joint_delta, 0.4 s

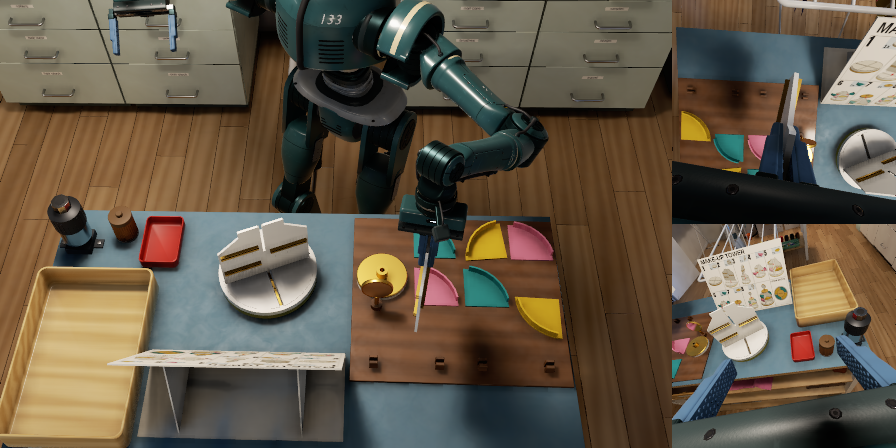R joints 79 106 -51 140 -67 49 3, 358 -260 406, 66 51 -56, 60 -80 -2, 110. L joints 78 72 -47 90 -104 109 33, 461 495 361, 24 10 -96, 37 -93 0, 5. Torso joints 487. Base. Camera 1139 787 1527, -46 -33 -82, -56 83 -2

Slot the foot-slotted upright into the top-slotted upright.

R501500501500501501500500 L526485484539560496398495
